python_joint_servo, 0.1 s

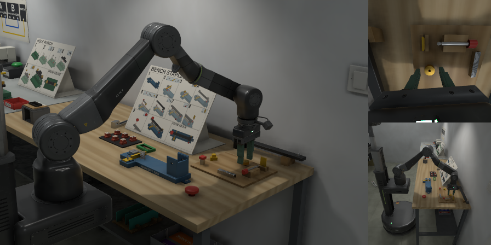R joints 16 59 57 0 64 -111, 665 -237 33, 0 0 -100, -99 -10 0, 48. Torso joints 413. Base. Camera -596 -1212 668, 67 68 -30, 72 -70 2
arm.servo_j([0.272, 1.023, 0.999, -0.002, 1.116, -1.943])
arm.gripper.move(0.048)
torso.move(0.413)
base.move(0.000, 0.000, 0.000)

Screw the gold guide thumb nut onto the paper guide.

arm.servo_j([0.272, 1.026, 1.002, -0.002, 1.108, -1.944])
